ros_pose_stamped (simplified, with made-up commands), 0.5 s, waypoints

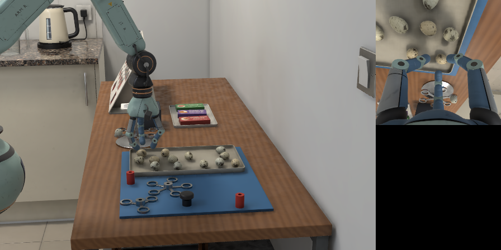R 439 -81 57, 0 0 -100, -63 78 0, 39, tips 0 -27 147, 24 14 147, -24 14 147. Base. Camera -391 -1524 637, 54 79 -30, 82 -57 -1
pose: {position: {x: 0.4392, y: -0.0811, z: 0.0575}, orientation: {x: -0.335, y: 0.942, z: 0.000, w: 0.002}}
gripper: {position: 0.0386}
thumb: {thumb_x: 0.0000, thumb_y: -0.0273, thumb_z: 0.1470}
index: {index_x: 0.0236, index_y: 0.0138, index_z: 0.1468}
middle: {middle_x: -0.0235, middle_y: 0.0138, middle_z: 0.1469}
base: {forward: 0.0000, left: 0.0000, turn_left: 0.000}

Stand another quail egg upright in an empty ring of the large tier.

pose: {position: {x: 0.4413, y: -0.0851, z: 0.0330}, orientation: {x: -0.339, y: 0.941, z: 0.000, w: 0.002}}
gripper: {position: 0.0391}
thumb: {thumb_x: 0.0000, thumb_y: -0.0276, thumb_z: 0.1470}
index: {index_x: 0.0238, index_y: 0.0141, index_z: 0.1469}
middle: {middle_x: -0.0239, middle_y: 0.0141, middle_z: 0.1470}
base: {forward: -0.0003, left: -0.0001, turn_left: 0.000}
